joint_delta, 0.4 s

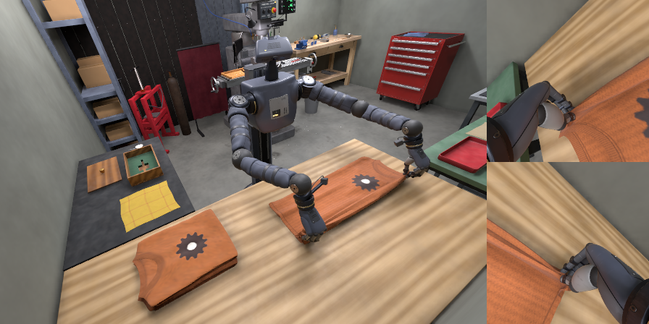R joints 65 27 -46 55 47 -77 15, 707 -280 852, -22 0 -98, 98 2 -22, 0, tips 15 37 125, 22 52 126, 1 51 125, -13 47 121, -28 49 109. L joints 67 33 -54 56 54 -73 16, 702 312 852, -21 0 -98, -98 -1 21, 0, tips 15 -37 125, 21 -52 126, 4 -53 126, -13 -47 122, -28 -49 110. Torso joints 635. Base. Camera 1058 -684 1576, -73 33 -59, 47 87 -10

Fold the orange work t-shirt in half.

R523453494387495540456500t506542476i497475487m503489494r500500500l500501500 L518447496386499529450500t506459477i498525488m501512493r500500500l500499500 B500500500
